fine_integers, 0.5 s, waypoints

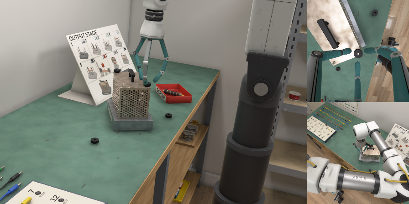R 376 -226 187, 1 0 -100, -93 38 -1, 39, tips 0 -26 199, 23 13 199, -23 12 200. Base. Camera 8 906 560, 27 -89 -36, -94 -32 9
37575,-22581,18673,-17463,25978,-68,3879,0,-2558,19909,2255,1299,19925,-2262,1237,19951,0,0,0

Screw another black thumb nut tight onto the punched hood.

34463,-30237,21583,-26361,17064,8,3830,0,-2501,19942,2268,1315,19922,-2243,1327,19954,14,-10,0
